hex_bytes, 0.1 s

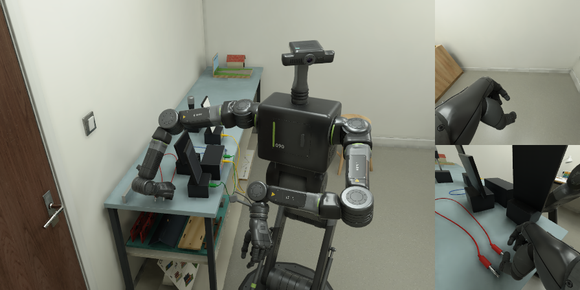R -302 1050 1470, -17 86 48, 91 -5 40, 7, tips 18 31 105, 18 63 106, 6 43 73, -10 40 65, -21 40 59. L 53 909 894, -39 91 -14, -33 0 94, 16, tips 15 -25 124, 15 -69 125, 6 -44 75, -10 -40 67, -21 -39 60. Base. Camera 1078, -2 47 88, 100 5 0

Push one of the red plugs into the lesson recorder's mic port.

8087FA85C800800800EFA7F77A882B7F88568288007FF81B8037FF81E7FE80081C800800800800800800D40800800800800800800800800800800800800800800800800800800
